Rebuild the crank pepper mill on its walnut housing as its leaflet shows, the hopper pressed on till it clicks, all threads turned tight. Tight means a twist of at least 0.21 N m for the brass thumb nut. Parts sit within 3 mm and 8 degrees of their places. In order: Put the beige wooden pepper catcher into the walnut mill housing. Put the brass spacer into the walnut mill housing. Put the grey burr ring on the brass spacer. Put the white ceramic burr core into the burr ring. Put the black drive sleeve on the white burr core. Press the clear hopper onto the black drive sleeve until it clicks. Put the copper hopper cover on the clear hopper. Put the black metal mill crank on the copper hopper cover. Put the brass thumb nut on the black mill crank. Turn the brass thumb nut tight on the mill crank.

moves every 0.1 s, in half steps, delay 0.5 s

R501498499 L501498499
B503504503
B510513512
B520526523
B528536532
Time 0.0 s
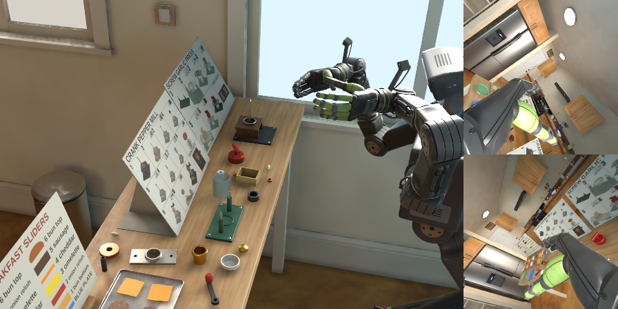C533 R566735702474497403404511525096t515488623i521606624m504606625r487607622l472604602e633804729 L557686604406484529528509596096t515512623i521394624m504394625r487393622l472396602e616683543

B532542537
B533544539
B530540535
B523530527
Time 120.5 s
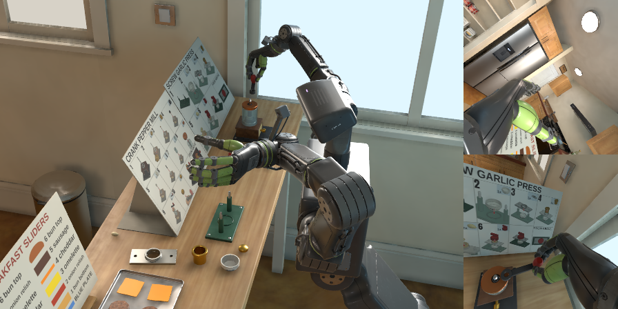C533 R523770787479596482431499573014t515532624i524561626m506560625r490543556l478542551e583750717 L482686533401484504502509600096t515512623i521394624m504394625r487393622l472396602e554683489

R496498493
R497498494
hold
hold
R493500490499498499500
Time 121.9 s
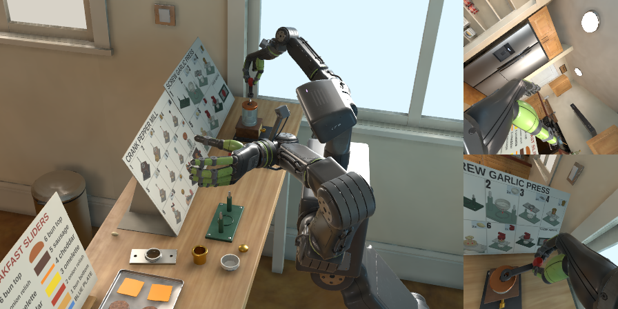C533 R520771782481596481428500569014t515532624i524561626m506560625r490543556l478542551e585751717 L482686533401484504502509600096t515512623i521394624m504394625r487393622l472396602e554683489

R500502497
R499506499
R497510500
R499510499
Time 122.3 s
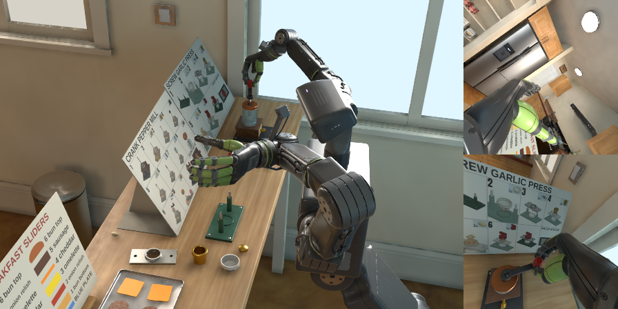C533 R520773782481596481428500569014t515532624i524561626m506560625r490543556l478542551e586751716 L482686533401484504502509600096t515512623i521394624m504394625r487393622l472396602e554683489

R496506498
R496504498
R499502499t501517494m500495498
R503502497
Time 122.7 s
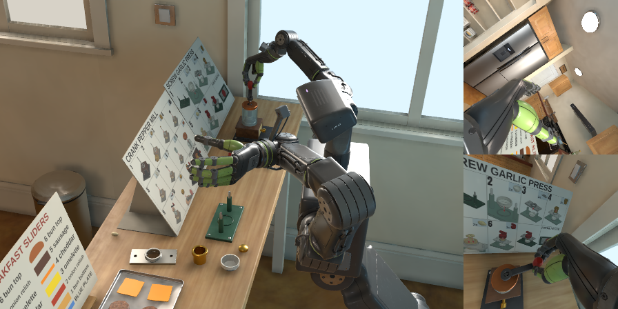C533 R520774782481596481428500569014t516532624i524561626m506560625r490543556l478542551e586751716 L482686533401484504502509600096t515512623i521394624m504394625r487393622l472396602e554683489

R500502497
R499504499
R497506497
R499506496
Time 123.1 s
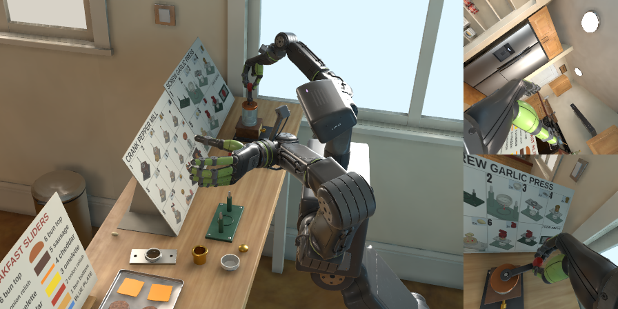C533 R520776782481596481428500569014t515532624i524561626m506560625r490543556l478542551e587751716 L482686533401484504502509600096t515512623i521394624m504394625r487393622l472396602e554683489

R499502496
hold
hold
R499498499t501509498i499494498m500497499
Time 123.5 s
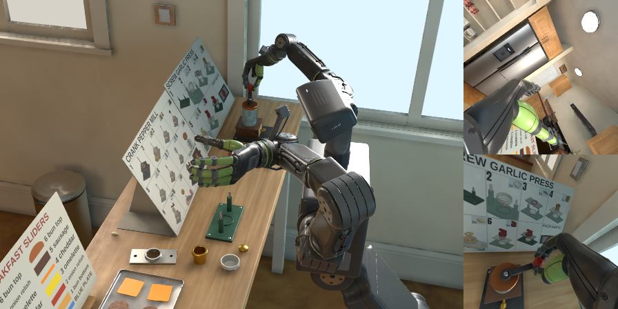C533 R520777782481596481428500569014t515532624i524562626m506560625r490543556l478542551e587752716 L482686533401484504502509600096t515512623i521394624m504394625r487393622l472396602e554683489

Rt499500500i500499500m500499500
Rt500498500i500502500m500502500
Rt500496500i500504500m500505500
Rt500493500i500509500m500509500r500499502l500499501
Rt500493500m500508500r500498504l501497503
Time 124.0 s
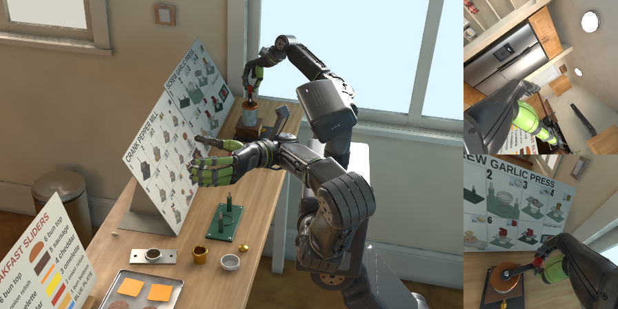C533 R520778782481596481428500569014t515532624i524562626m507560625r490543556l478542551e588752716 L482686533401484504502509600096t515512623i521394624m504394625r487393622l472396602e554683489

Rt500496500i500504500r500499503l500499504
Rm500501500r500499506l500499503
Rt500501500r500499505l500499506
Rr500499505
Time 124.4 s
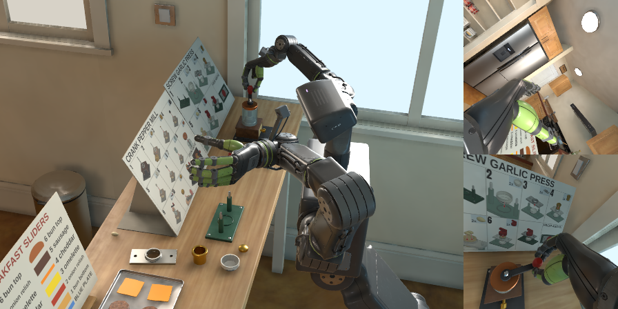C533 R520778782481596481428500569023t515527625i524566626m507565625r490543557l478542551e588752716 L482686533401484504502509600096t515512623i521394624m504394625r487393622l472396602e554683489

Rr500500502
Rr500500502
R497492497
R497482497
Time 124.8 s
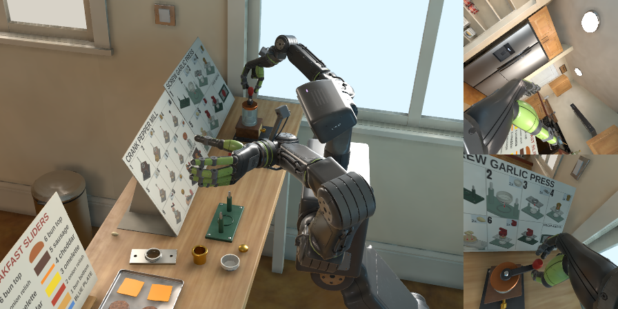C533 R520778782481596481428500569032t515523625i524570626m507570625r490541562l478540555e588752716 L482686533401484504502509600096t515512623i521394624m504394625r487393622l472396602e554683489

R499470496500502500500l501500500
R497460491500504500500
R493460476499512501500
R488468447496526504500e536518488
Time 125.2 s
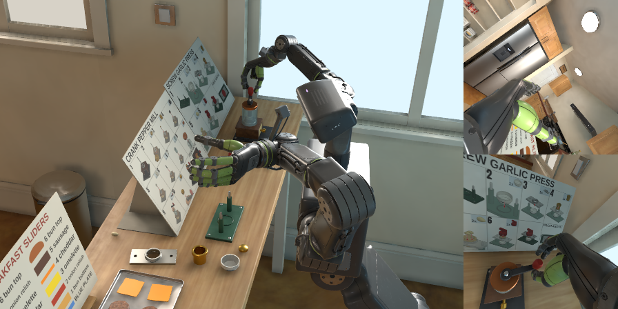C533 R520778782481596481428500569031t515524625i524570626m507569625r490540566l478539559e588752716 L482686533401484504502509600096t515512623i521394624m504394625r487393622l472396602e554683489

R488476421496542507500
R482482401494552508500
R480488392494554511500
R478492391494554511500
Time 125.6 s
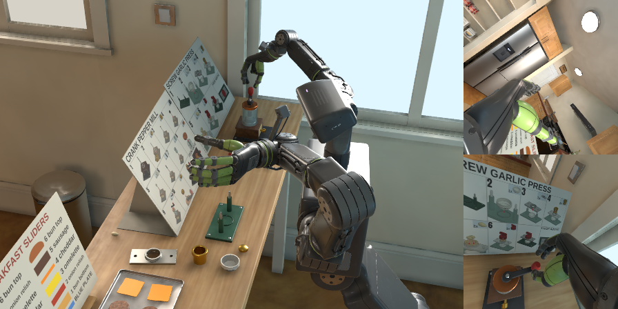C533 R519771779480596481431500572031t515524625i524570626m507569625r490540566l479539559e588751716 L482686533401484504502509600096t515512623i521394624m504394625r487393622l472396602e554683489

R480496398494552511500e513506493
R481500410496546510500
R483502427497538508500i500499500
R487506443497528506500
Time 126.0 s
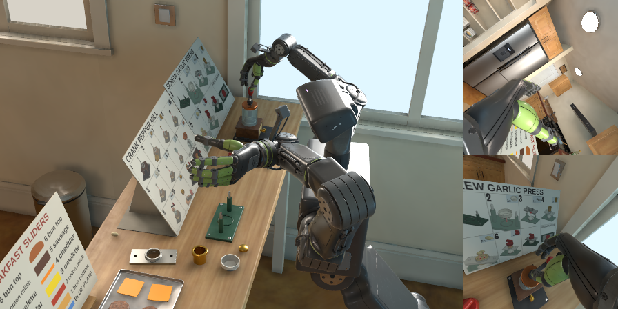C533 R516767763470594486456499590031t515524625i524570626m507569625r490540566l479539559e598755713 L482686533401484504502509600096t515512623i521394624m504394625r487393622l472396602e554683489

R491506462497518503500
R495502480
R497500494499502499500
R499498499500500500500
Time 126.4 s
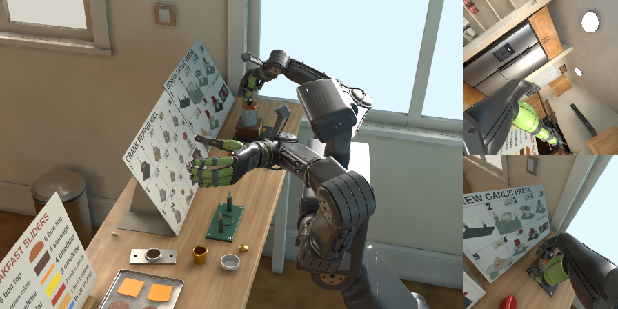C533 R512766742457590498494499600030t515524625i524570626m507569625r490540566l479539559e602756711 L482686533401484504502509600096t515512623i521394624m504394625r487393622l472396602e554682489

hold
R497498497
B499497500
B494488500
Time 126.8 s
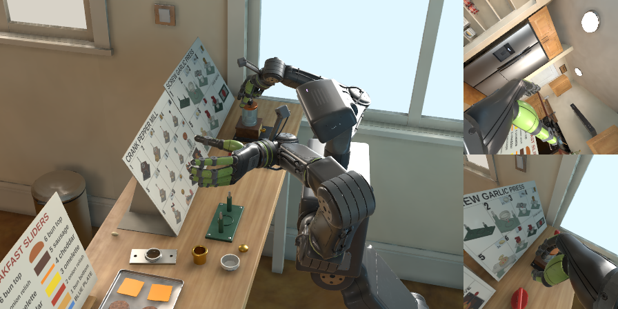C533 R511767737456590501502500600030t515524625i524569626m507569625r490540566l479539559e601755712 L482686533401484504502509600096t515512623i521394624m504394625r487393622l472396602e554682489

B488476500
B483465500
B479456499
B476450499
